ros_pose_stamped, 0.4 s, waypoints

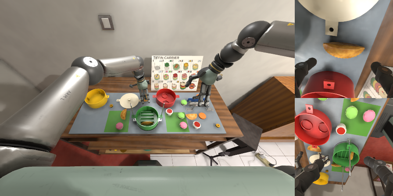R 505 -248 282, -4 38 -93, -97 -24 -6, 69, tips 0 -44 145, 23 102 129, 0 43 147, -23 102 129. L 664 13 74, -1 -20 -98, 100 6 -2, 96, tips 0 58 145, 23 -102 129, 0 -56 147, -23 -101 131. Base. Head 0 52. Camera 131 -2 699, 61 0 -79, 0 -100 0
right_pose: {position: {x: 0.5053, y: -0.2478, z: 0.2822}, orientation: {x: -0.777, y: 0.599, z: 0.132, w: 0.141}}
right_gripper: {position: 0.0695}
right_thumb: {thumb_x: 0.0000, thumb_y: -0.0444, thumb_z: 0.1452}
right_index: {index_x: 0.0230, index_y: 0.1024, index_z: 0.1293}
right_middle: {middle_x: 0.0000, middle_y: 0.0428, middle_z: 0.1467}
right_ring: {ring_x: -0.0230, ring_y: 0.1024, ring_z: 0.1293}
left_pose: {position: {x: 0.6644, y: 0.0126, z: 0.0739}, orientation: {x: 0.681, y: 0.725, z: -0.078, w: 0.065}}
left_gripper: {position: 0.0960}
left_thumb: {thumb_x: 0.0000, thumb_y: 0.0577, thumb_z: 0.1448}
left_index: {index_x: 0.0230, index_y: -0.1023, index_z: 0.1291}
left_middle: {middle_x: 0.0000, middle_y: -0.0559, middle_z: 0.1470}
left_ring: {ring_x: -0.0230, ring_y: -0.1010, ring_z: 0.1307}
base: {forward: 0.0000, left: 0.0000, turn_left: 0.000}
head: {pan: -0.001, tilt: 0.907}

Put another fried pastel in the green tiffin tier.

right_pose: {position: {x: 0.5049, y: -0.2459, z: 0.2824}, orientation: {x: -0.777, y: 0.599, z: 0.132, w: 0.141}}
right_gripper: {position: 0.0702}
right_thumb: {thumb_x: 0.0000, thumb_y: -0.0449, thumb_z: 0.1452}
right_index: {index_x: 0.0230, index_y: 0.1025, index_z: 0.1292}
right_middle: {middle_x: 0.0000, middle_y: 0.0432, middle_z: 0.1467}
right_ring: {ring_x: -0.0230, ring_y: 0.1025, ring_z: 0.1292}
left_pose: {position: {x: 0.6605, y: 0.0149, z: 0.0279}, orientation: {x: 0.681, y: 0.725, z: -0.079, w: 0.064}}
left_gripper: {position: 0.0966}
left_thumb: {thumb_x: 0.0000, thumb_y: 0.0580, thumb_z: 0.1448}
left_index: {index_x: 0.0230, index_y: -0.1015, index_z: 0.1298}
left_middle: {middle_x: 0.0000, middle_y: -0.0562, middle_z: 0.1469}
left_ring: {ring_x: -0.0230, ring_y: -0.1034, ring_z: 0.1283}
base: {forward: 0.0001, left: 0.0000, turn_left: 0.001}
head: {pan: 0.001, tilt: 0.907}
